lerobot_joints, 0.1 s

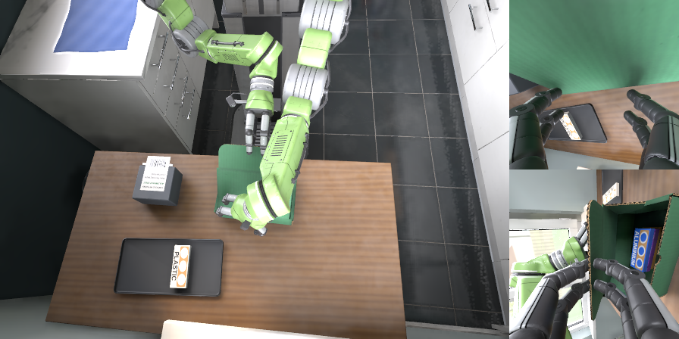R joints -58 -35 52 99 97 89 27, 464 27 1054, 93 -4 -36, -36 1 -93, 0, tips 18 -7 146, 18 6 145, -18 5 146, -18 -8 146. L joints -13 32 29 46 154 127 43, 620 -11 948, -1 -33 -94, 33 89 -32, 95, tips 18 55 146, 18 -55 147, -18 -56 147, -18 56 147. Torso joints 745. Base. Camera 757 99 1717, -34 -10 -94, -8 99 -8
{"right_j1.pos": -57.7, "right_j2.pos": -35.1, "right_j3.pos": 52.0, "right_j4.pos": 99.3, "right_j5.pos": 96.9, "right_j6.pos": 89.0, "right_j7.pos": 27.4, "right_grip.pos": 0, "right_thumb_x.pos": 18.1, "right_thumb_y.pos": -7.3, "right_thumb_z.pos": 146.0, "right_index_x.pos": 18.4, "right_index_y.pos": 5.8, "right_index_z.pos": 145.2, "right_middle_x.pos": -18.4, "right_middle_y.pos": 5.4, "right_middle_z.pos": 145.6, "right_ring_x.pos": -18.4, "right_ring_y.pos": -7.6, "right_ring_z.pos": 146.5, "left_j1.pos": -13.0, "left_j2.pos": 31.8, "left_j3.pos": 28.6, "left_j4.pos": 45.8, "left_j5.pos": 154.2, "left_j6.pos": 127.1, "left_j7.pos": 43.0, "left_grip.pos": 75, "left_thumb_x.pos": 18.4, "left_thumb_y.pos": 55.5, "left_thumb_z.pos": 146.2, "left_index_x.pos": 18.4, "left_index_y.pos": -55.5, "left_index_z.pos": 146.8, "left_middle_x.pos": -18.4, "left_middle_y.pos": -55.9, "left_middle_z.pos": 146.6, "left_ring_x.pos": -18.4, "left_ring_y.pos": 55.8, "left_ring_z.pos": 146.7, "t1.pos": 744.6, "forward.pos": 0.0, "left.pos": 0.0, "turn_left.pos": 0.0}

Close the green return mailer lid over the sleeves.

{"right_j1.pos": -61.8, "right_j2.pos": -36.1, "right_j3.pos": 46.2, "right_j4.pos": 99.3, "right_j5.pos": 89.3, "right_j6.pos": 84.9, "right_j7.pos": 38.8, "right_grip.pos": 0, "right_thumb_x.pos": 18.1, "right_thumb_y.pos": 14.9, "right_thumb_z.pos": 133.0, "right_index_x.pos": 18.4, "right_index_y.pos": -21.8, "right_index_z.pos": 128.6, "right_middle_x.pos": -18.4, "right_middle_y.pos": -24.1, "right_middle_z.pos": 127.8, "right_ring_x.pos": -18.4, "right_ring_y.pos": 23.7, "right_ring_z.pos": 126.8, "left_j1.pos": -13.2, "left_j2.pos": 30.8, "left_j3.pos": 28.6, "left_j4.pos": 46.6, "left_j5.pos": 154.4, "left_j6.pos": 126.7, "left_j7.pos": 43.3, "left_grip.pos": 75, "left_thumb_x.pos": 18.4, "left_thumb_y.pos": 55.6, "left_thumb_z.pos": 146.2, "left_index_x.pos": 18.4, "left_index_y.pos": -55.4, "left_index_z.pos": 146.7, "left_middle_x.pos": -18.4, "left_middle_y.pos": -56.4, "left_middle_z.pos": 146.5, "left_ring_x.pos": -18.4, "left_ring_y.pos": 56.2, "left_ring_z.pos": 146.6, "t1.pos": 744.6, "forward.pos": -0.1, "left.pos": 0.1, "turn_left.pos": 0.0}
